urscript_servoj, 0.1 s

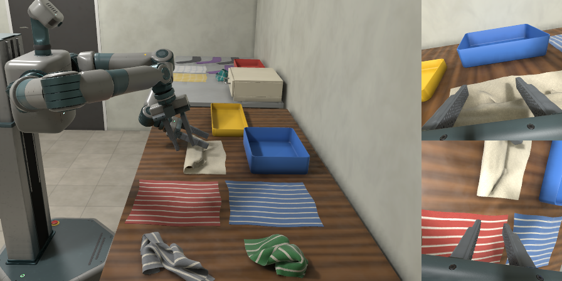R joints 116 55 -109 114 -93 76 -31, 629 -315 141, 35 0 -94, 94 -1 35, 46. L joints 96 5 -120 109 -158 89 122, 704 -46 50, 92 -2 -39, -2 -100 0, 101. Torso joints 576. Base. Camera 689 -1604 676, 2 93 -37, 100 -1 2
servoj([2.0159, 0.9621, -1.8980, 1.9814, -1.6286, 1.3179, -0.5420]) # right
rq_move(163) # right
servoj([1.6769, 0.0954, -2.0865, 1.9081, -2.7597, 1.5516, 2.1261]) # left
rq_move(53) # left
set_torso([0.576])
set_base([0.000, 0.000, 0.0000])

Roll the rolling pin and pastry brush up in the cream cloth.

servoj([2.0123, 0.9626, -1.9000, 1.9826, -1.6327, 1.3147, -0.5403]) # right
servoj([1.6429, 0.0843, -2.1381, 1.9525, -2.8540, 1.6397, 2.1898]) # left
set_torso([0.578])
set_base([0.000, 0.000, 0.0001])
